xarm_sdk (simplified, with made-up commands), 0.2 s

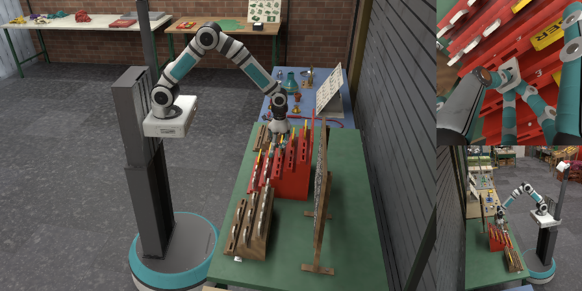R 609 -30 214, 5 -1 -100, 99 -9 5, 5, tips 0 -10 146, 94 -30 144, 6 9 146, -6 9 146, -100 -33 140. Base. Camera 569 -1501 1144, -15 83 -54, 99 15 -5
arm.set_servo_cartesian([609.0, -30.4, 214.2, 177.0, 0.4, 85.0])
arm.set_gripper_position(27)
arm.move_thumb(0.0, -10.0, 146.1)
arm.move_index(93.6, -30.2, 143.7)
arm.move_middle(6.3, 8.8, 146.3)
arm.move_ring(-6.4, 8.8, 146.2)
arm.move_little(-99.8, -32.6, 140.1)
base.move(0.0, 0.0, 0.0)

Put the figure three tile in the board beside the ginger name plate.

arm.set_servo_cartesian([610.9, -25.9, 200.2, 177.1, 0.2, 85.1])
arm.set_gripper_position(0)
arm.move_thumb(0.0, 3.8, 137.3)
arm.move_index(93.5, -30.1, 143.8)
arm.move_middle(-1.1, -1.6, 138.6)
arm.move_ring(0.9, -1.3, 139.0)
arm.move_little(-99.7, -32.6, 140.2)
base.move(0.0, -0.1, 0.0)
